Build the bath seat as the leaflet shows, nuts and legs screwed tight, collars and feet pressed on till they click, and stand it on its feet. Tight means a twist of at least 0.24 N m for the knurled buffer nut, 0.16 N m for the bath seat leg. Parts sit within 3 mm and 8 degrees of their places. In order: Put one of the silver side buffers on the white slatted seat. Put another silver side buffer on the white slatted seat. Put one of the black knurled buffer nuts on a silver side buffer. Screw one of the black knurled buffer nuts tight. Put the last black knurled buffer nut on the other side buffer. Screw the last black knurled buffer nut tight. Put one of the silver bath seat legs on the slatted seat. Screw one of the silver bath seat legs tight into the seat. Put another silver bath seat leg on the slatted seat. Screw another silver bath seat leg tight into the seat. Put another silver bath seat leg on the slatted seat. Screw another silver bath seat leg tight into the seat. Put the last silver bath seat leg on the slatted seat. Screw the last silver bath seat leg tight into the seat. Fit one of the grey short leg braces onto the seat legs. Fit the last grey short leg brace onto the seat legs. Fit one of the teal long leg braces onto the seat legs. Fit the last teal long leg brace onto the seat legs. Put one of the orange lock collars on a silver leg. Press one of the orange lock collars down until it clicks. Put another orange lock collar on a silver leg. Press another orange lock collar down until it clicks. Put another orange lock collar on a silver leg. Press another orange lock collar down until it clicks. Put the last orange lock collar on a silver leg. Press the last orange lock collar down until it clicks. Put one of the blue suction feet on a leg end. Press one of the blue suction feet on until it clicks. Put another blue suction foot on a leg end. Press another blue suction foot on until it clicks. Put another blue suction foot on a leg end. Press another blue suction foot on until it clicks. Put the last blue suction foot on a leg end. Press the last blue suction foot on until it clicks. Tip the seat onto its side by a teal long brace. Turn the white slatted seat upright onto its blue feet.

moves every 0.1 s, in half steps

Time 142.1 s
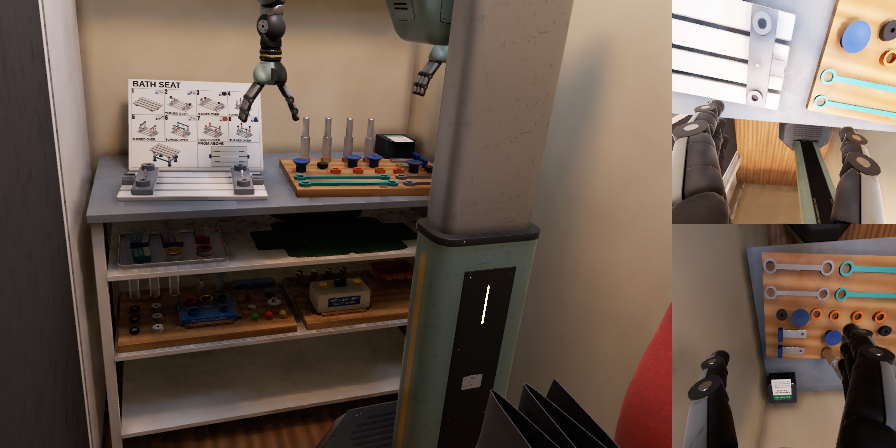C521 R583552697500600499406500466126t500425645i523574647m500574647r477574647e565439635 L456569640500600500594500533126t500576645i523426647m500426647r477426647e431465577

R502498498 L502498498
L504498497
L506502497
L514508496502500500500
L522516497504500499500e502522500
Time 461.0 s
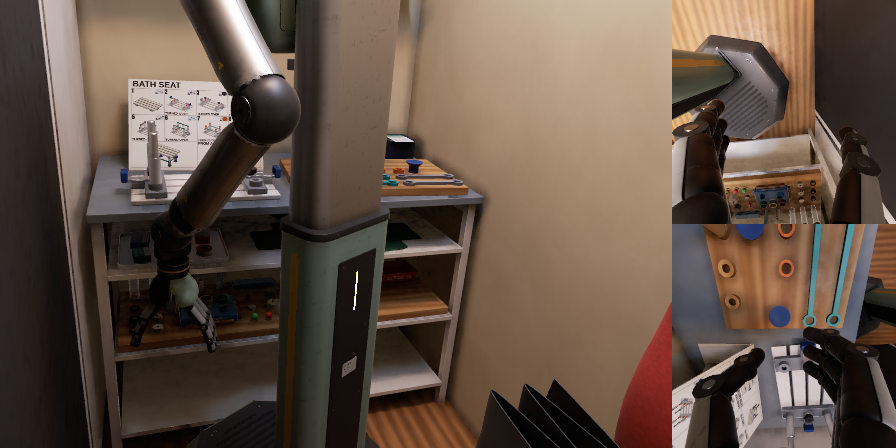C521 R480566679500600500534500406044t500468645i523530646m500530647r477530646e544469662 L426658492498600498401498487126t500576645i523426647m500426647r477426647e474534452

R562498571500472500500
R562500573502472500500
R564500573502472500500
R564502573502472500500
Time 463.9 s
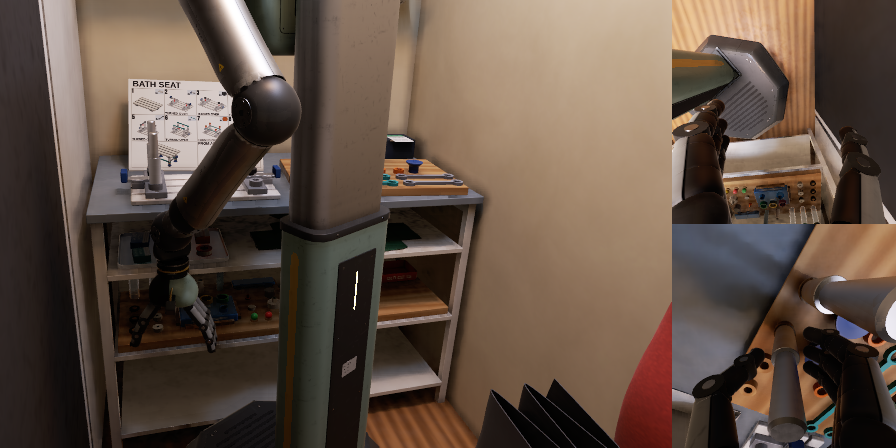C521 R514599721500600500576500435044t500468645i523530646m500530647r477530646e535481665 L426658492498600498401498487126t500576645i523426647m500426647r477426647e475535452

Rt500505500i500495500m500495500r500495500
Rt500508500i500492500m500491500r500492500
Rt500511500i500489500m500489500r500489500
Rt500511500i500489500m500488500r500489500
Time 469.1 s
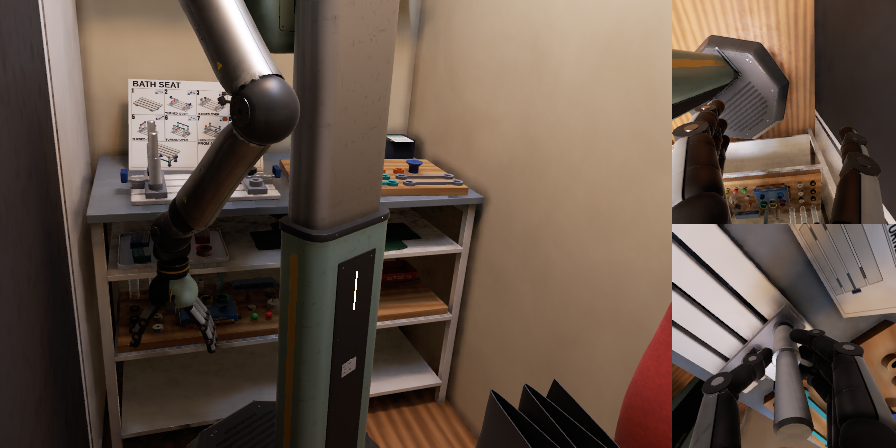C521 R435596666500600503535497594026t500479644i523515645m500523647r477515645e492477668 L426658492498600498401498487126t500576645i523426647m500426647r477426647e475534452

hold
hold
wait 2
R500498500496546501500
R500498500494592501500
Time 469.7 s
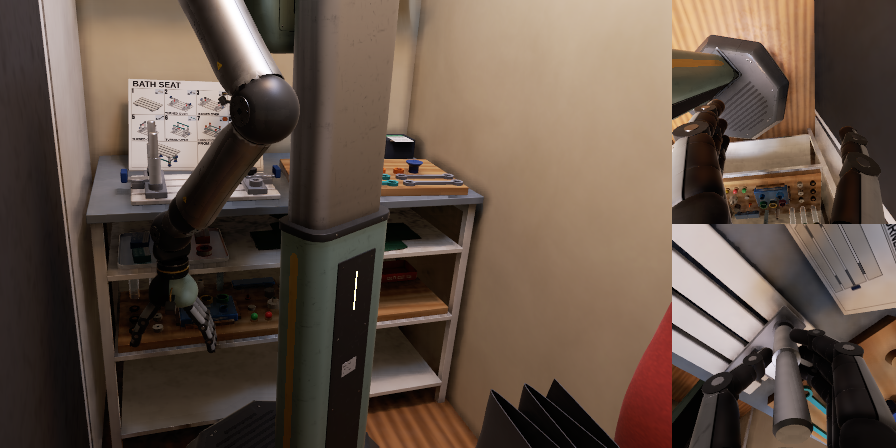C521 R435596666500600502548498588026t500479644i523515645m500523647r477515645e493478668 L426658492498600498401498487126t500576645i523426647m500426647r477426647e475534452

R500498500496608503500
R500498500500612502500
R502498500502608500500
R502500500502608500500
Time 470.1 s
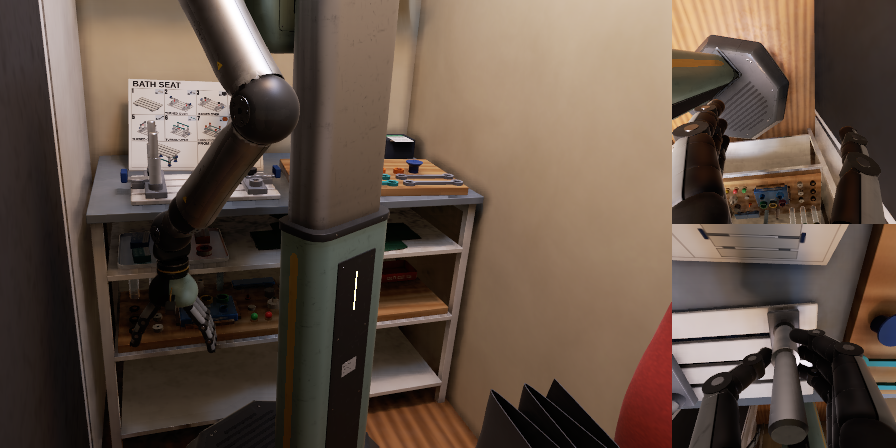C521 R435596666501600500597499524026t500479644i523515645m500522647r477515645e496483668 L426658492498600498401498487126t500576645i523426647m500426647r477426647e475534452

R502500502500610502500e506516499
R502498502500610502500
R502498502502610500500
R504500501502610500500
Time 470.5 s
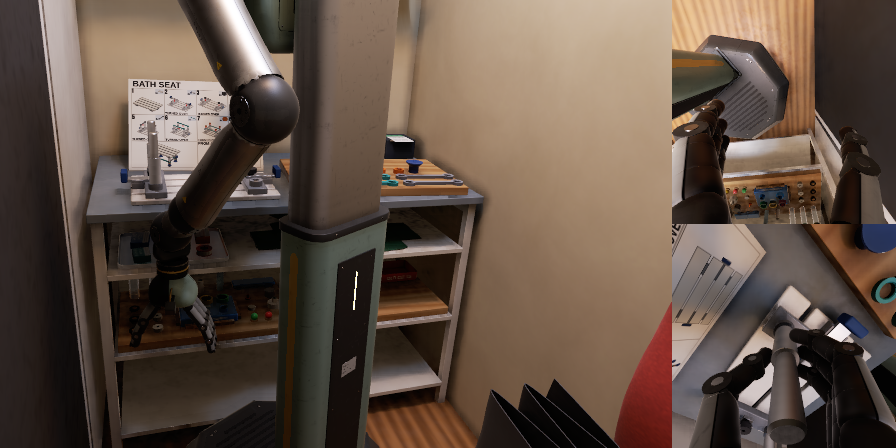C521 R435596667501600500583499444026t500479644i523515645m500522647r477515645e498487668 L426658492498600498401498487126t500576645i523426647m500426647r477426647e475534452

R504500501502608502500
R506498501502610502500
R506498499500612500500e508510499
R506500499500610500500
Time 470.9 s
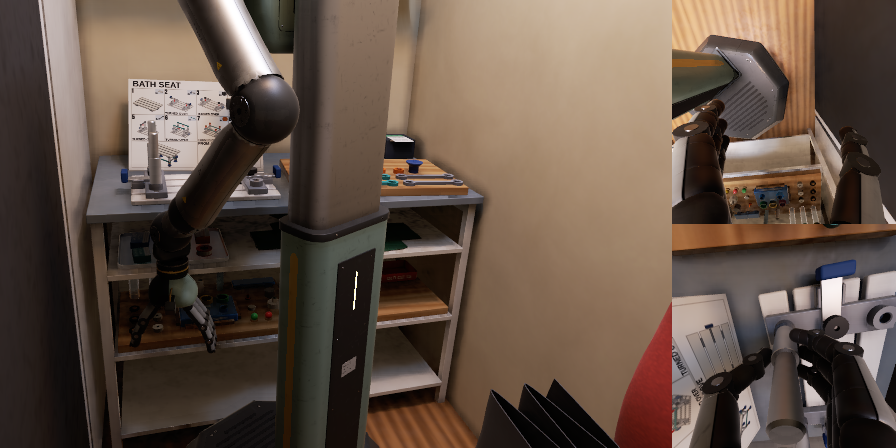C521 R435596667500600500514500401026t500479644i523515645m500522647r477515645e500491667 L426658492498600498401498487126t500576645i523426647m500426647r477426647e475534452

R506500499502610500500
R506498497502610500500
R506500497502610500500
R506500497502610502500
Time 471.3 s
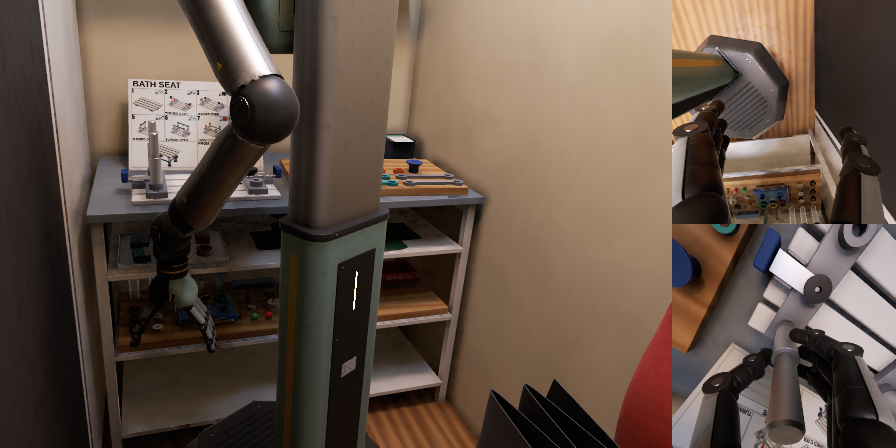C521 R436596667501600500436500423026t500479644i523515645m500523647r477515645e502495666 L426658492498600498401498487126t500576645i523426647m500426647r477426647e475534452

R505498495502608502500
R503500495500610500500e499512496
R503500495500610500500
R501498494502610500500e498504498
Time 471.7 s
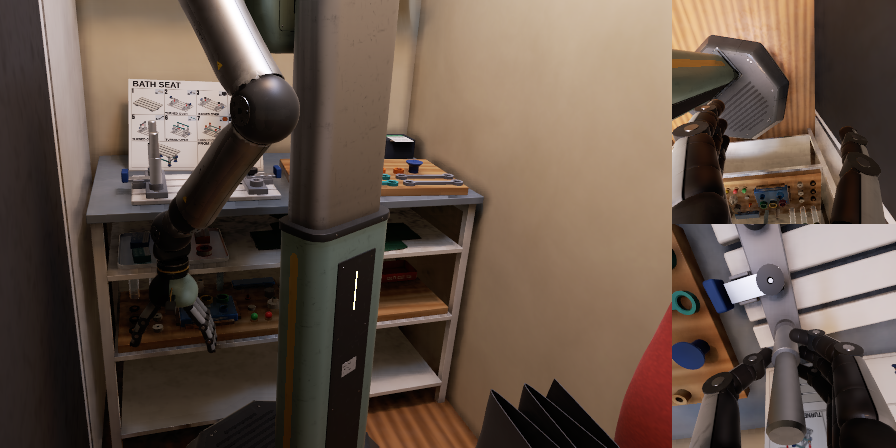C521 R436596667500600500400500495026t500479644i523515645m500523647r477515645e504497666 L426658492498600498401498487126t500576645i523426647m500426647r477426647e475534452

R501498494502612500500e496498501
R499498494502610500500
R499498494502608502500
R499498494500602502500
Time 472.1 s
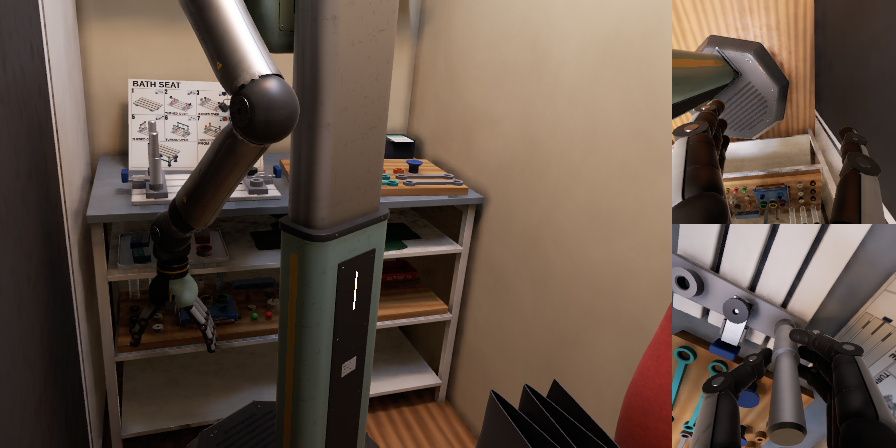C521 R436596666500600500429500571026t500479644i523515645m500523647r477515645e504499665 L426658492498600498401498487126t500576645i523426647m500426647r477426647e475534452

R499498496500564500500
R499498496500522500500
R499498496500504500500
hold
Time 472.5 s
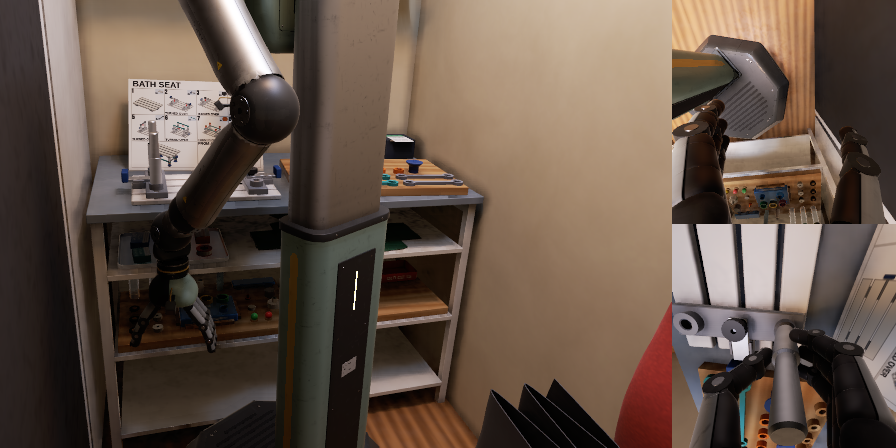C521 R436596666500600500453500588026t500479644i523515645m500523647r477515645e504500665 L426658492498600498401498487126t500576645i523426647m500426647r477426647e475534452

hold
Rt500505499m500490497
Rt500502500m500496499
Rt500499500m500501500
Ri500501500r500501500
Rt500499500i500502500m500501500r500502500
Rt500499500
Rt500497500i500504500m500502500r500504500
Rt500493500i500509501m500506500r500509501
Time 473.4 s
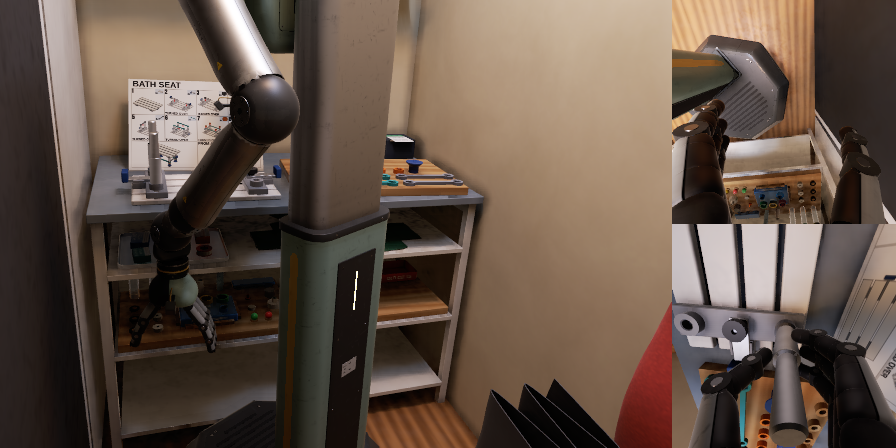C521 R436596666500600500453500588032t500477645i523518645m500526647r477518645e504500665 L426658492498600498401498487126t500576645i523426647m500426647r477426647e475534452

Ri500509501m500505499r500509501
Ri500508501m500502499r500508501
Rt500497500i500505501m500499499r500505501
Rm500498500
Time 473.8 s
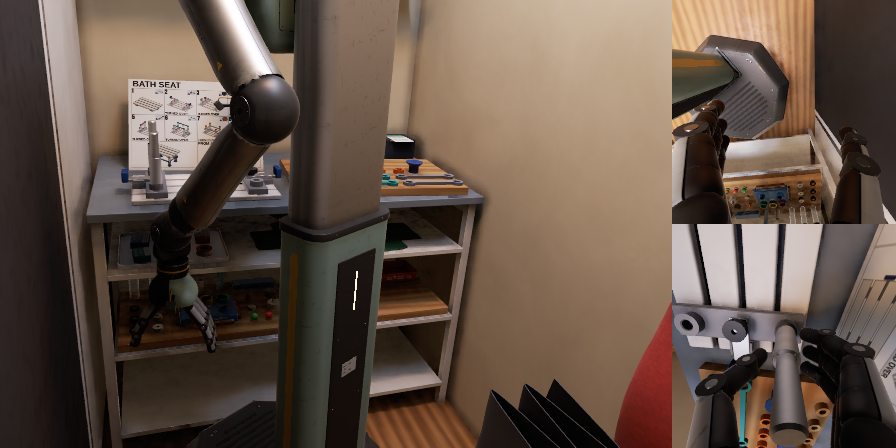C521 R436596666501600500453500588040t500471645i523527646m500529646r477527646e504500665 L426658492498600498401498487126t500576645i523426647m500426647r477426647e475534452

R502498498500492500500
R502498498500452500500e493476507
R502498500500410500500e490464512
R502498502500390500500
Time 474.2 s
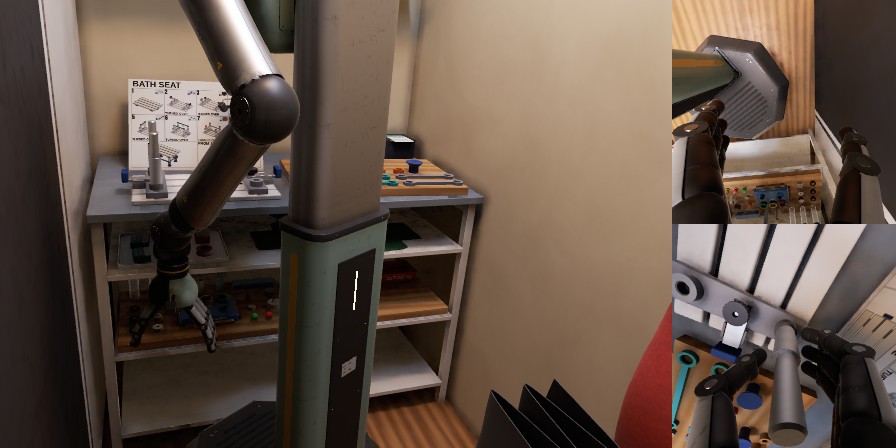C521 R436596666500600500419500558040t500471645i523527646m500528647r477527646e503496666 L426658492498600498401498487126t500576645i523426647m500426647r477426647e475534452

R502498500498386500500
R500498500498384500500
R500498502500384498500e488480504
R500498502500384498500
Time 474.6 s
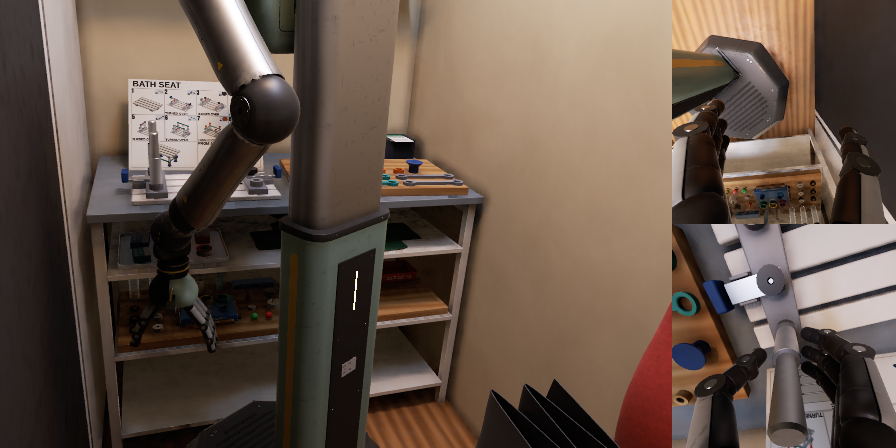C521 R436596667501600500403501475040t500471645i523527646m500528647r477527646e502493667 L426658492498600498401498487126t500576645i523426647m500426647r477426647e475534452

R498498500500386500500
R500498498500386500500
R500496500498384500500
R500498500498386498500
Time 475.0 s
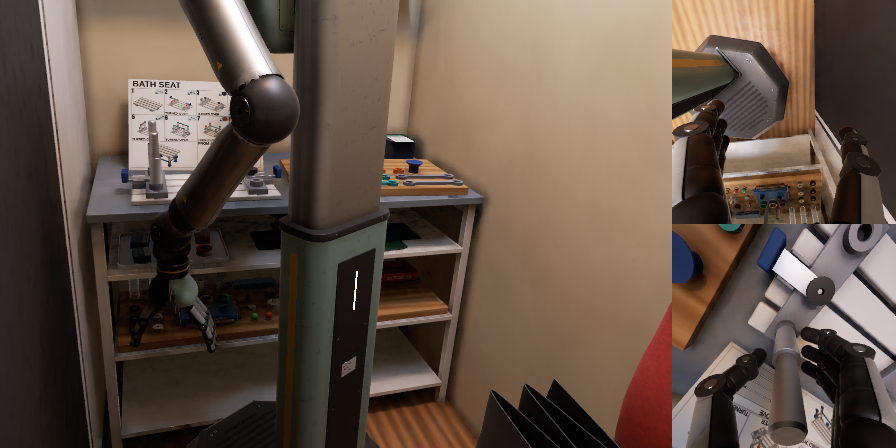C521 R436596667500600500457500410040t500471645i523527646m500528647r477527646e500490667 L426658492498600498401498487126t500576645i523426647m500426647r477426647e475534452

R498498500500388498500
R495498497500386500500
R495498497500386500500e486478502
R497498496500384500500
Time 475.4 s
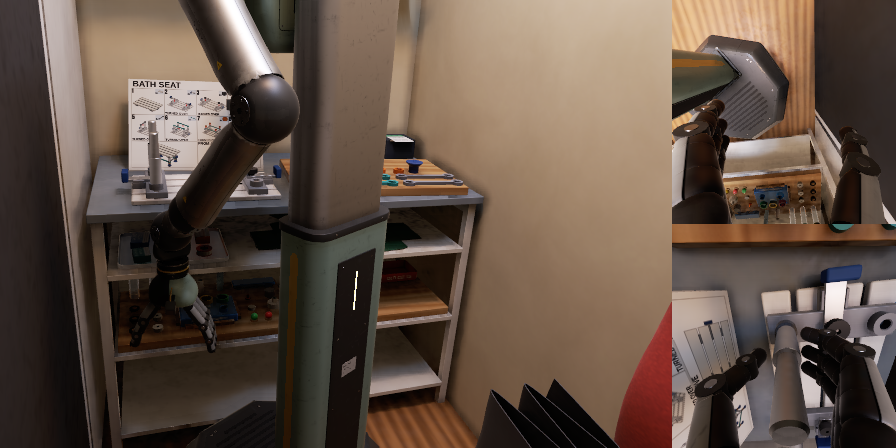C521 R435596667500600500540500409040t500471645i523527646m500528647r477527646e498486668 L426658492498600498401498487126t500576645i523426647m500426647r477426647e474534452

R497498496500386500500
R499498496500384498500
R499498496500384498500e482476501
R499498496498386500500
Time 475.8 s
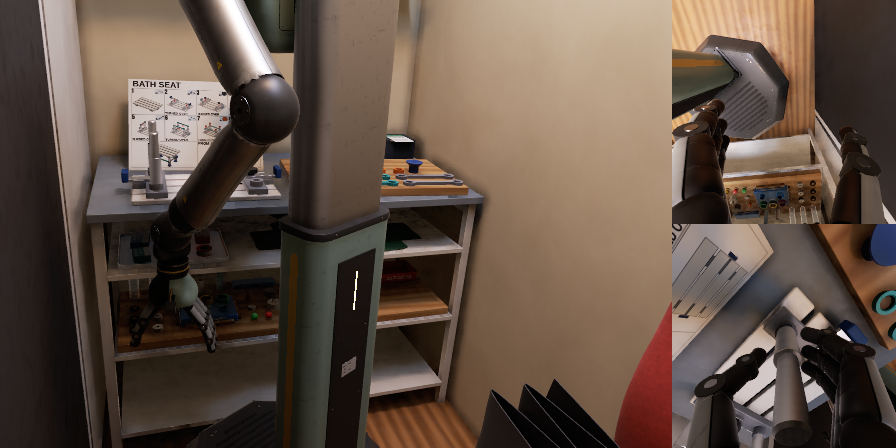C521 R435596667501600500596500472040t500471645i523527646m500528647r477527646e495482668 L426658492498600498401498487126t500576645i523426647m500426647r477426647e474534452

R499498494498384500500
R501496494500384498500
R501498496500384498500e494490499
R501498496500388500500e500498500
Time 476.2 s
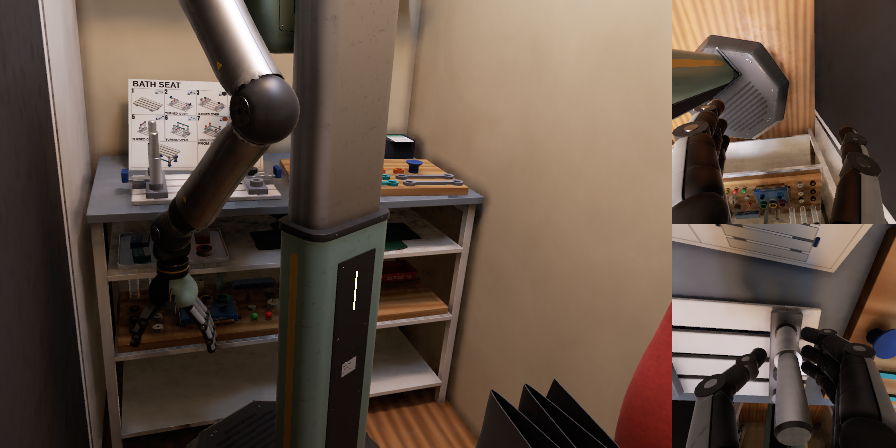C521 R435596666501600500583499556040t500471645i523527646m500528647r477527646e492478668 L426658492499600498401498487126t500576645i523426647m500426647r477426647e475534452

R503498495498386500500
R504498497498386500500
R504498497500392498500
R501498496500434500500
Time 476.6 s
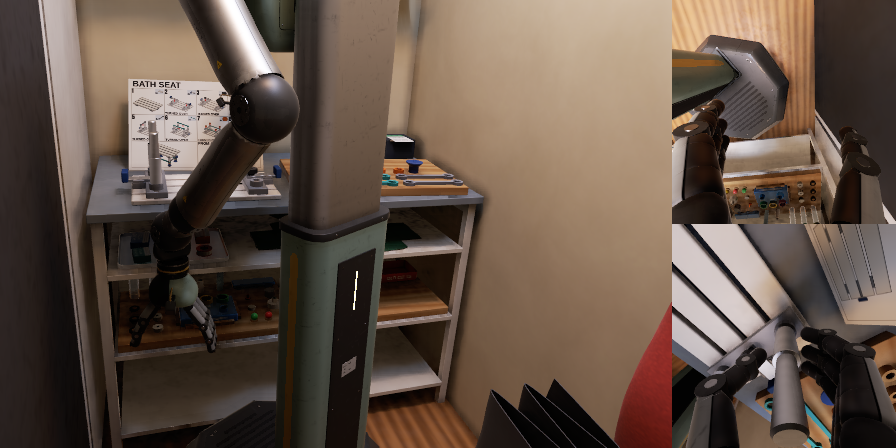C521 R435596666501600500518500598040t500471645i523527646m500528647r477527646e491475668 L426658492498600498401498487126t500576645i523426647m500426647r477426647e474534452

R502498498500476500500
hold
hold
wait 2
R501498496
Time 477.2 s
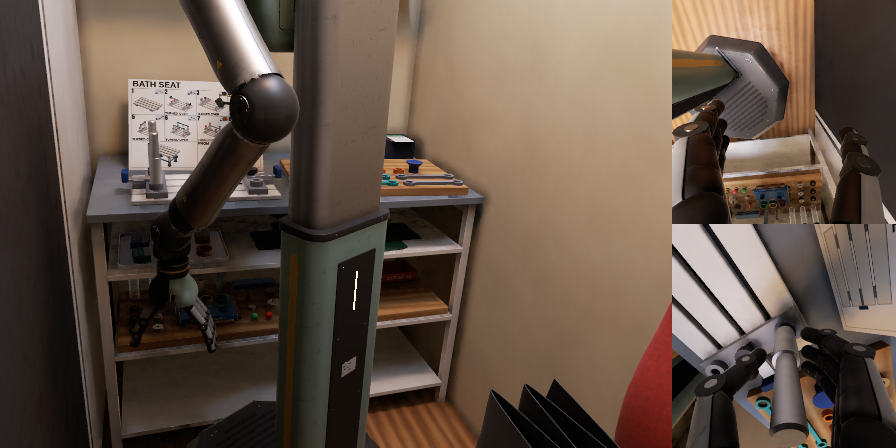C521 R435596666501600500514500599040t500471645i523527646m500528647r477527646e491474668 L426658492498600498401498487126t500576645i523426647m500426647r477426647e474534452

R505498495
hold
hold
hold
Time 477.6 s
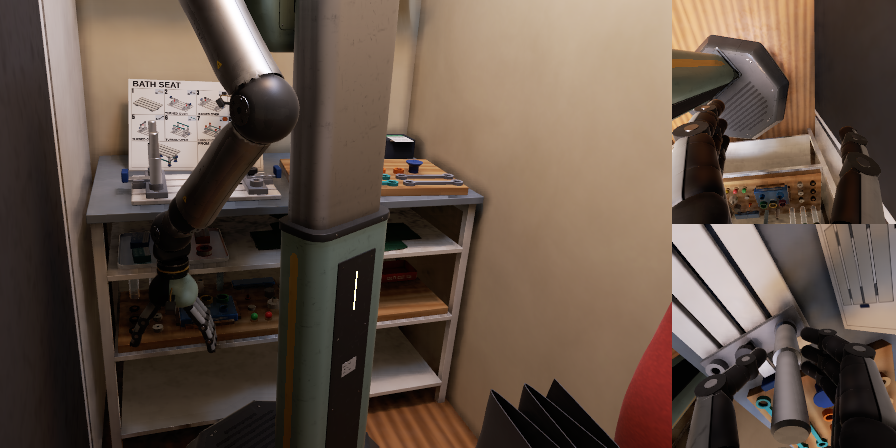C521 R436596666501600500514500599040t500471645i523527646m500528647r477527646e491474668 L426658492498600498401498487126t500576645i523426647m500426647r477426647e474534452

Rt500503500i500497500m500497500r500497500
Rt500507500i500494500m500493500r500493500
Rt500510500i500490500m500490500r500490500
Rt500511500i500489500m500489500r500489500
Rt500500499i500501500m500499500r500501500
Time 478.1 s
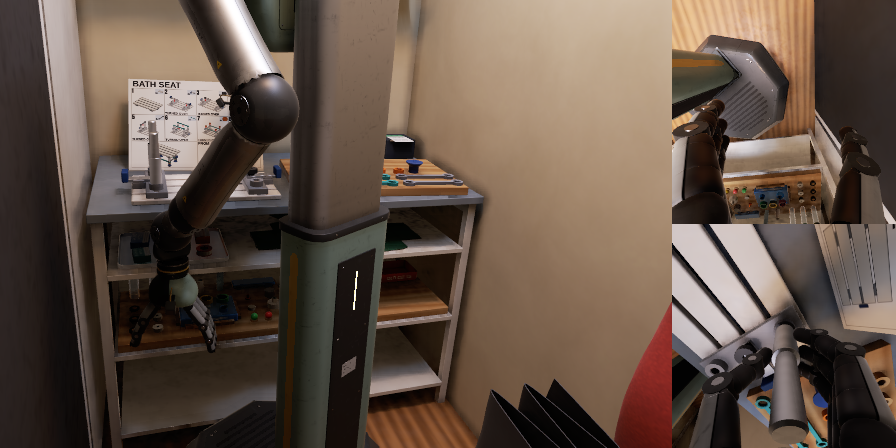C521 R436596666501600500514500599027t500479645i523518646m500523648r477518647e491474668 L426658492498600498401498487126t500576645i523426647m500426647r477426647e474534452

Rt500501498i500503499m500498498r500503499
Rt500505497i500502499m500496497r500502499
hold
R500498498500526500500t500508498i500496499m500492498r500496499
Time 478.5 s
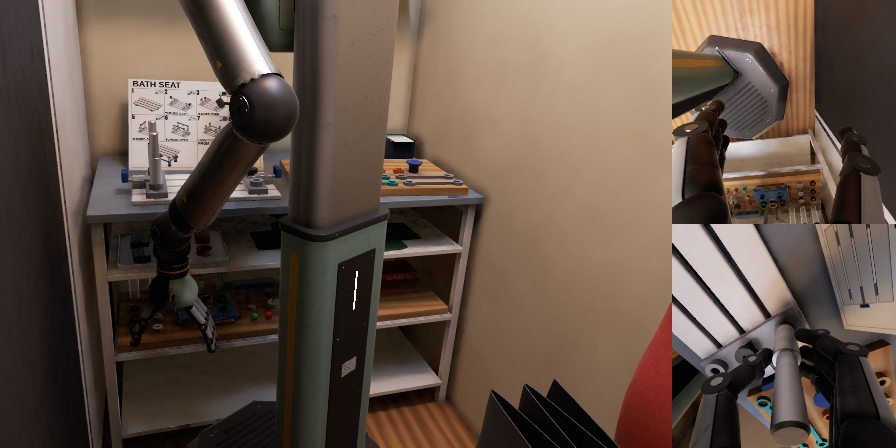C521 R436596666501600500516500599027t500480643i523520646m500525646r477520646e491474668 L426658492498600498401498487126t500576645i523426647m500426647r477426647e474534452

R498498498502572500500
R498498500502604502500
R498498500500612502500i500498500m500491498r500498500
R500498502500614502500r500498500
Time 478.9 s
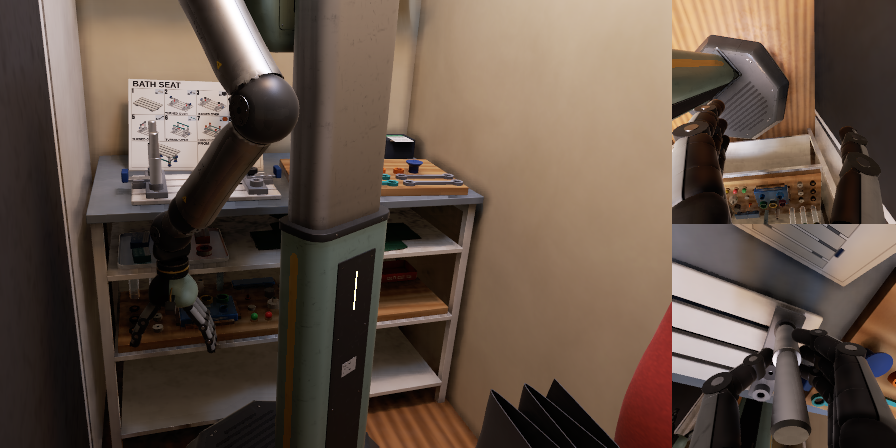C521 R435596666500600500580500560026t500480644i523517645m500524647r477517645e494479668 L426658492498600498401498487126t500576645i523426647m500426647r477426647e474534452

R500498502502614500500t500507498
R500498502502612500500i500499500
R502498502502616500500t500508498i500499500m500491498r500499500e506518499
R504498501502616500500
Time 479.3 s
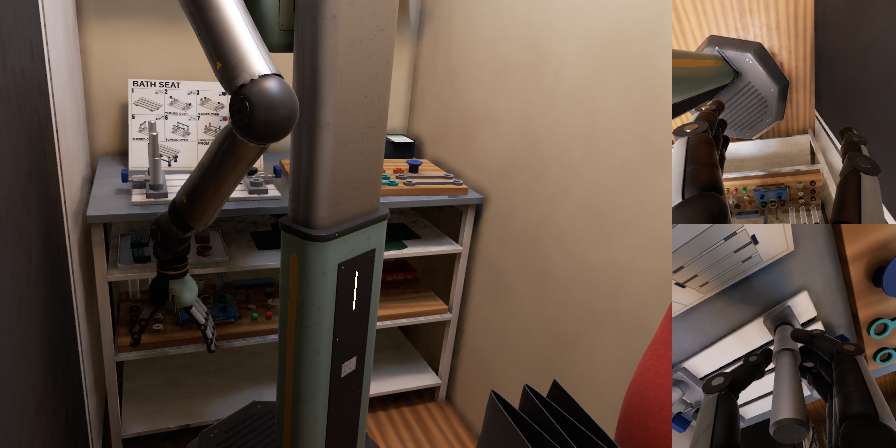C521 R435596666501600500598499478026t500480644i523516645m500524647r477515645e496484668 L426658492499600498401498487126t500576645i523426647m500426647r477426647e474534452

R504498501502614502500i500499500
R506498501500616502500i500499500m500490498r500499500
R506498501500616500500t500509497e510512498
R508500501502612500500i500499500
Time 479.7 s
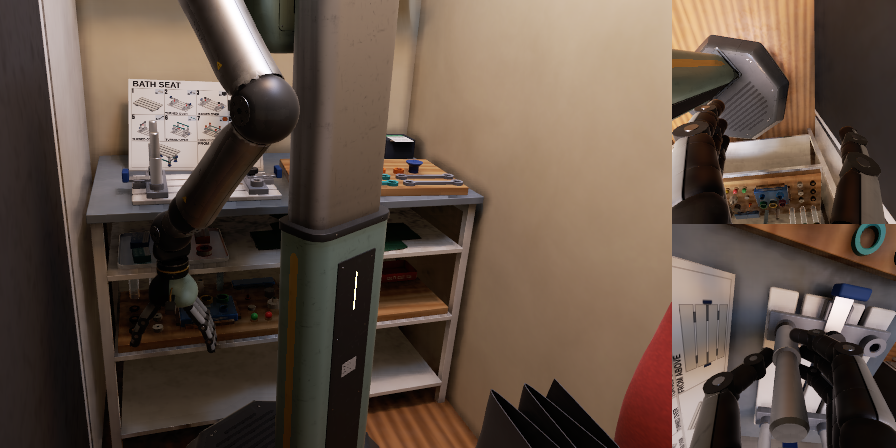C521 R435596667500600500546500411026t500480644i523515645m500524647r477515645e499487668 L426658492498600498401498487126t500576645i523426647m500426647r477426647e475534452

R506500499502614500500i500499500r500499500
R506498497500616500500m500489497
R506500497500616500500
R505500495502616500500
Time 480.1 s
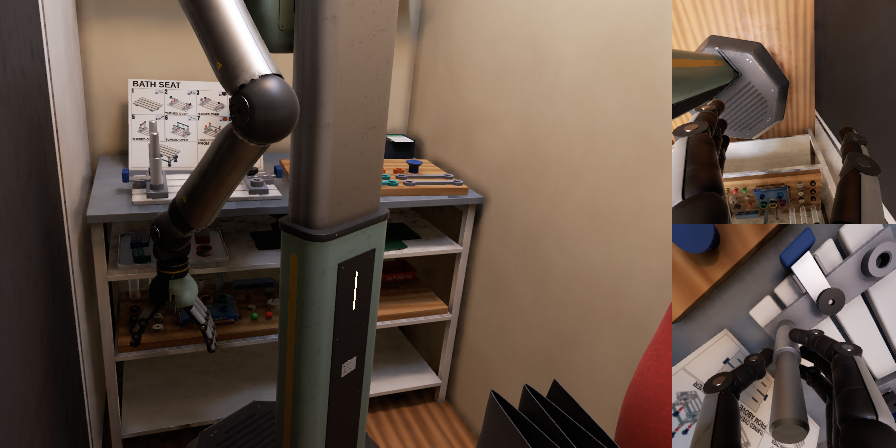C521 R436596668500600500461500408026t500481644i523514645m500524647r477514645e501492667 L426658492498600498401498487126t500576645i523426647m500426647r477426647e475534452

R505498493502614500500e508512497
R505498493502612502500
R503500493502614502500
R503498493500612500500
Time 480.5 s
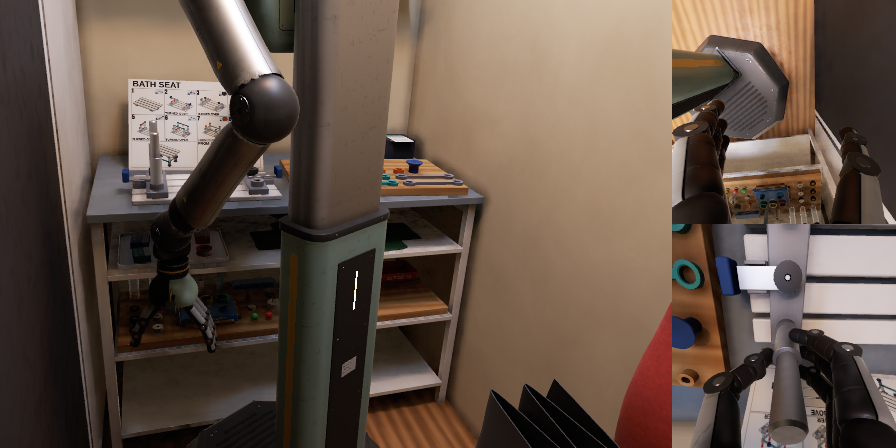C521 R437596667500600500405500470026t500481644i523514645m500524647r477514645e504495666 L426658492498600498401498487126t500576645i523426647m500426647r477426647e474534452

R501498492500614500500e502510498
R499500492502614500500
R499498492502612500500
R497498492502614502500e496504499
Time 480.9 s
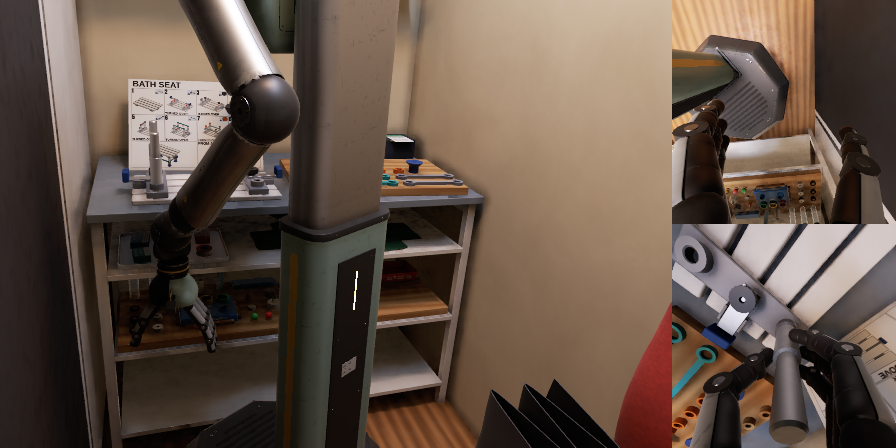C521 R437597666501600500415501553026t500481644i523514645m500524647r477514645e504498665 L426658492498600498401498487126t500576645i523426647m500426647r477426647e475534452

R497500494502614502500e496498501
R497498494500590502500
R497498496500544500500
R497498496500510500500
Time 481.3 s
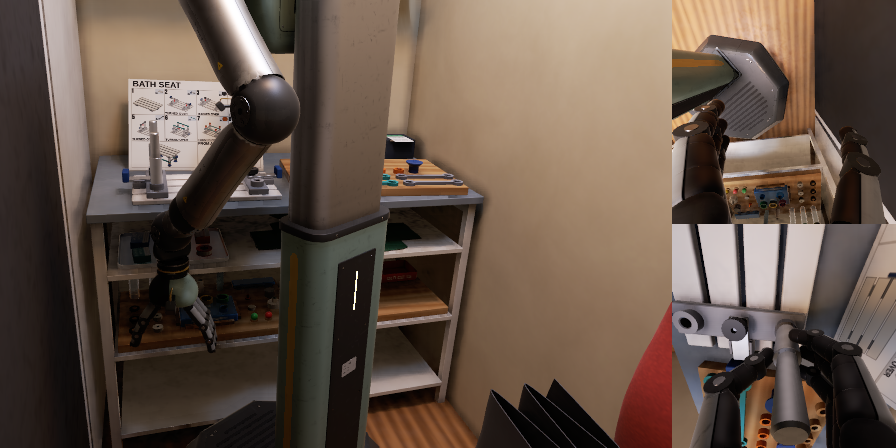C521 R437597666501600500452500588026t500481644i523514645m500524647r477514645e504499665 L426658492498600498401498487126t500576645i523426647m500426647r477426647e475534452

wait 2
Rt500504499m500494499
Rt500499500m500499500
Ri500501500m500501500r500501500
Rt500499500
Rt500499500i500502500m500501500r500502500
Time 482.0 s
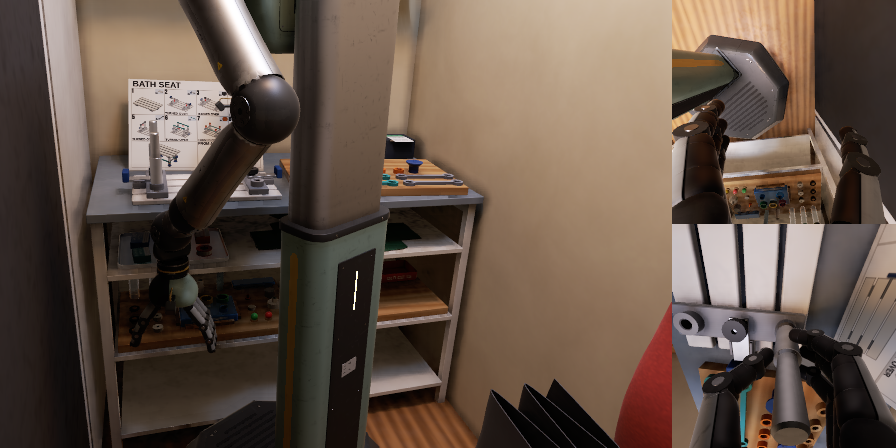C521 R437597666500600500452500588029t500479644i523515645m500526647r477514645e504499665 L426658492498600498401498487126t500576645i523426647m500426647r477426647e475534452

Rt500499500i500502500m500501500r500502500
Rt500495500i500506501m500505500r500506501
Rt500492500i500510501m500506499r500511501
Ri500510501m500504499r500511501
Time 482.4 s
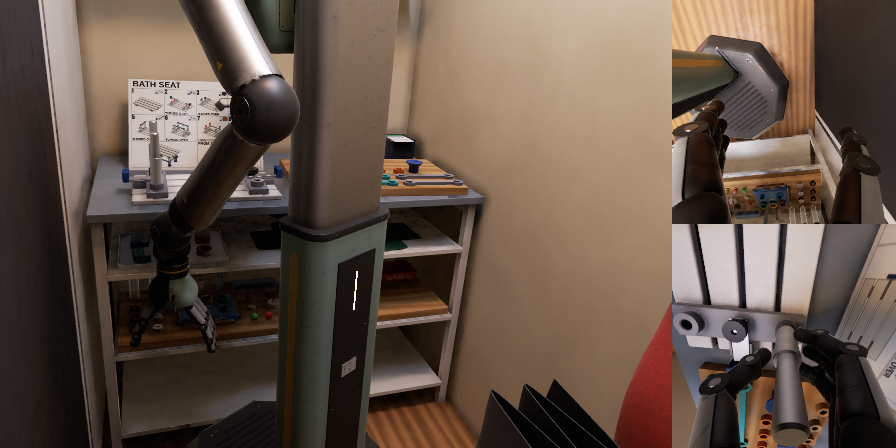C521 R436596666500600500452500588038t500475644i523522646m500530647r477521646e504499665 L426658492498600498401498487126t500576645i523426647m500426647r477426647e475534452

Ri500508501m500500499
Rt500497501m500498500
Rm500497500
R502498500500474500500
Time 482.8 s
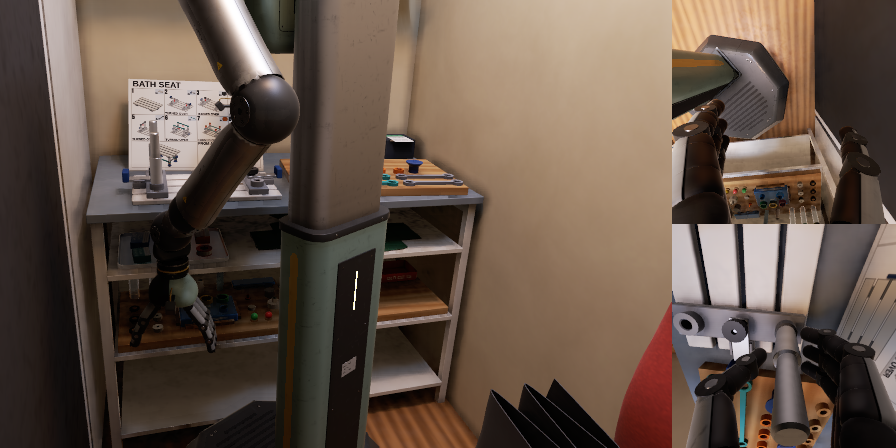C521 R436596666500600500450500587041t500471645i523527647m500529647r477527646e504499665 L426658492498600498401498487126t500576645i523426647m500426647r477426647e475534452

R502498500500428500500r500501500
R502498500500396498500
R502498500500386498500e493482505
R500498500498386500500
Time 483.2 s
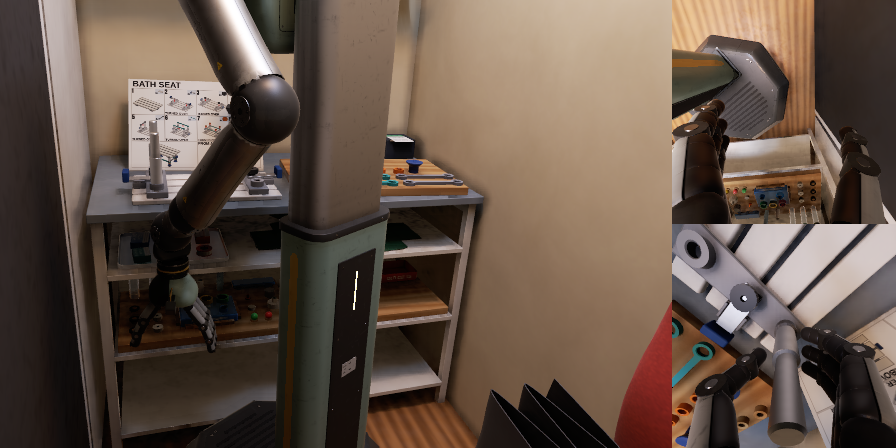C521 R437596666500600500404500528040t500470645i523527647m500528647r477528646e503496666 L426658492498600498401498487126t500576645i523426647m500426647r477426647e475534452

R502498502498386500500
R502498502500384498500
R500498502500386498500e488480504
R498498500498386500500
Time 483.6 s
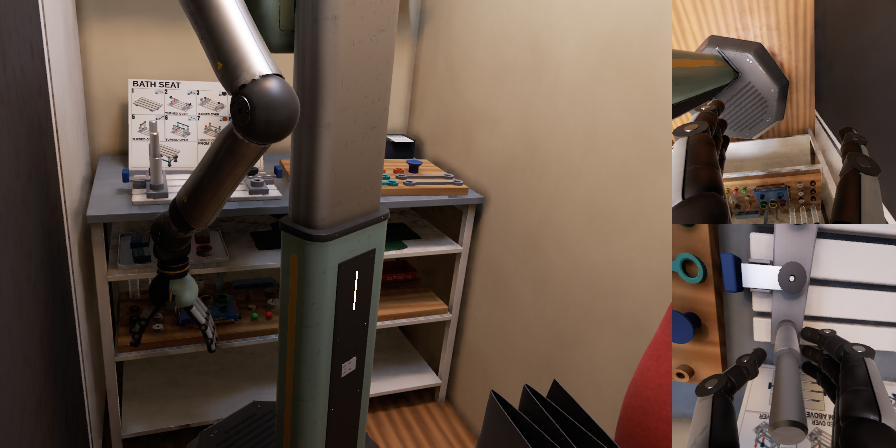C521 R437596667501600500417500445040t500470645i523527647m500528647r477528646e502493667 L426658492498600498401498487126t500576645i523426647m500426647r477426647e475534452

R498498498498386500500
R498498498500386500500
R496498499500388500500e486478504
R498498498500386498500
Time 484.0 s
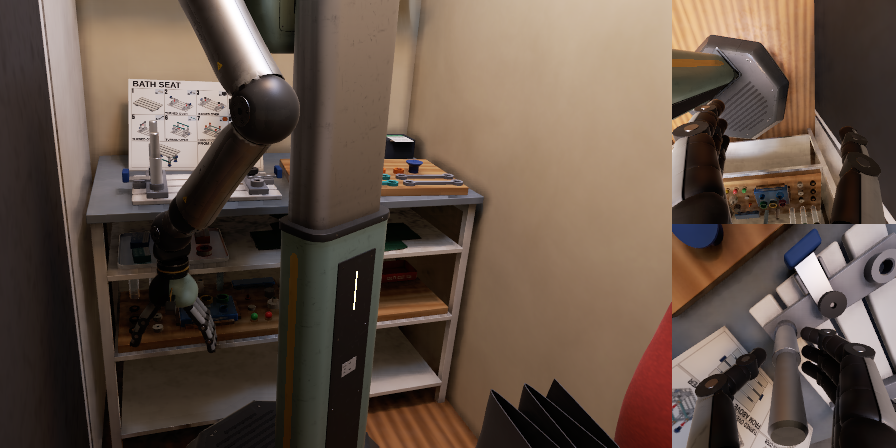C521 R436597667500600500488500401040t500470645i523527647m500528647r477528646e500489668 L426658492498600498401498487126t500576645i523426647m500426647r477426647e475534452

R498496498500386498500
R497498496500384500500
R497498496498384500500
R499498496498386498500e482480501
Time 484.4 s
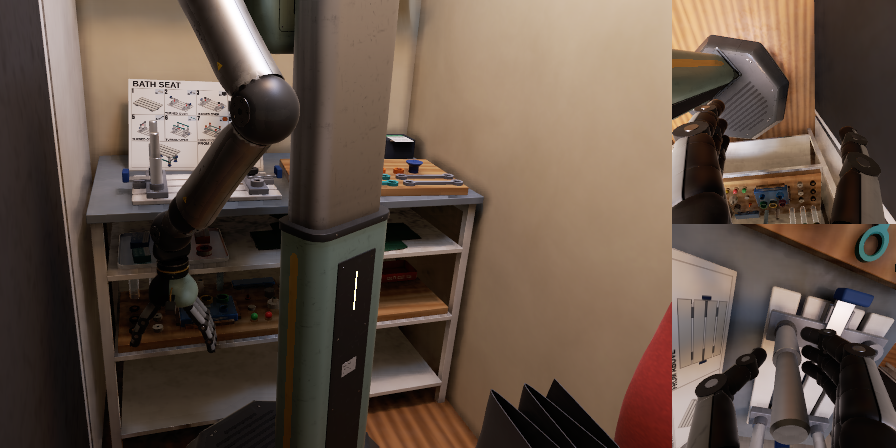C521 R436597667501600499569499428040t500470645i523527647m500528647r477528646e498485668 L426658492498600498401498487126t500576645i523426647m500426647r477426647e475534452

R497498496500388500500
R497498496500388500500
R499498494500384500500e482476501
R499496494500388500500
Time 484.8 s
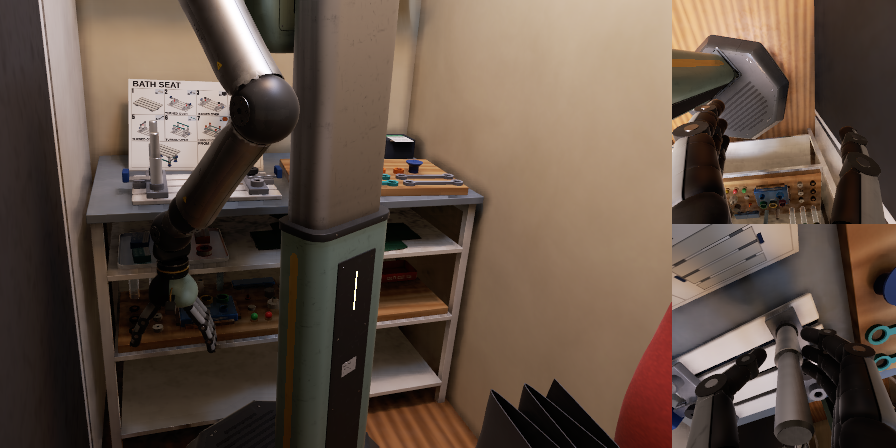C521 R435597666500600500600500505040t500470645i523527647m500528647r477528646e494480668 L426658492498600498401498487126t500576645i523426647m500426647r477426647e474534452

R501496496500388498500e492488499
R503498495498388498500
R503500495498388500500e500500500
R501498496500384500500e506504501
